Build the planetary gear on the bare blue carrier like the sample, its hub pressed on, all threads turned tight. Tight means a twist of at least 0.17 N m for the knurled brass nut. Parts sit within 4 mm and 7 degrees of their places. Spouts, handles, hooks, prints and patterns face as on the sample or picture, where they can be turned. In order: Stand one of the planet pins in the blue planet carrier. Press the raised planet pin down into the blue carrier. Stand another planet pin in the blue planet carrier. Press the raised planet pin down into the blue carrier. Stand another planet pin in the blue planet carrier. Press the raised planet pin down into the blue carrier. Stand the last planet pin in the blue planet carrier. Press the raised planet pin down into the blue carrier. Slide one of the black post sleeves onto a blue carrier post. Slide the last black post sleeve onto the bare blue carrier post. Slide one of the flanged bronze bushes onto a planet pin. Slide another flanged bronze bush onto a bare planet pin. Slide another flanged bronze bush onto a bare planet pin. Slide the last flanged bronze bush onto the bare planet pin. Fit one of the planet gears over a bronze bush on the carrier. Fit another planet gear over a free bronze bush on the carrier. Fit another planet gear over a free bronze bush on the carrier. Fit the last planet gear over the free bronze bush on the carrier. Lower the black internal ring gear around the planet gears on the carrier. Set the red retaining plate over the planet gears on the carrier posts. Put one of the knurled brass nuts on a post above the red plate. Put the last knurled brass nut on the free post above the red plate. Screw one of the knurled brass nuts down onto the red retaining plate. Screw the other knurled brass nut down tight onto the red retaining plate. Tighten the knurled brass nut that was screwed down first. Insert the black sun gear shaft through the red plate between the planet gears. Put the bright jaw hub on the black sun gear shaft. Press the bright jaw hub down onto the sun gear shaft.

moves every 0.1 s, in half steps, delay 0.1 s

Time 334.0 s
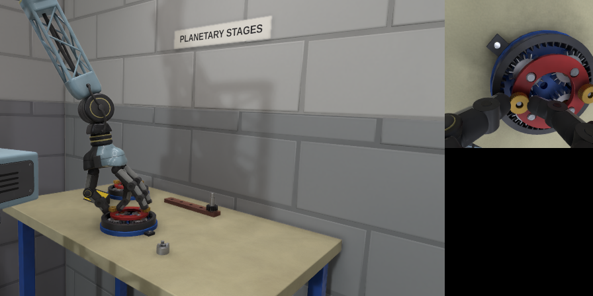C507 R424574481518598499598482496017t500479675i530595676m500519677r470596676e359408450

R500500500501530499500
R501500501499532499500
R503500500499532499500
R500500500500530500500
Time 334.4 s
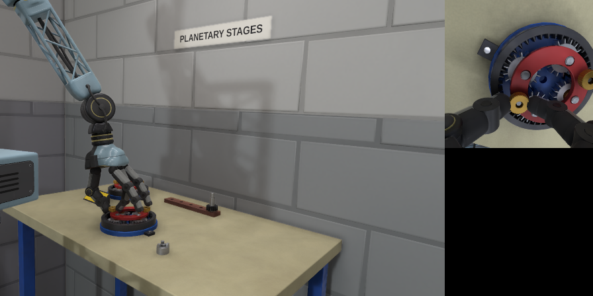C507 R424574481517598495595482475017t500479675i530595676m500519677r470596676e352413452

R501500499500522500500
R501500499500516500500
R501500499500512500500
R501500499500510500500
